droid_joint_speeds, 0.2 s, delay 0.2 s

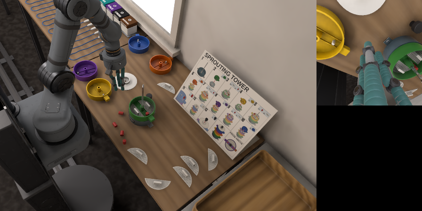R joints -57 49 18 133 -26 36 -71, 409 123 92, 0 -15 -99, 100 -10 1, 21. Torso joints 714. Base. Camera -21 -618 1092, 41 44 -80, 79 -61 8

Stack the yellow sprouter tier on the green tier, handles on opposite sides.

[-0.22, 0.04, 0.19, -0.14, 0.48, -0.12, -0.08, 0.83, -0.011, 0.000, 0.000, 0.00]
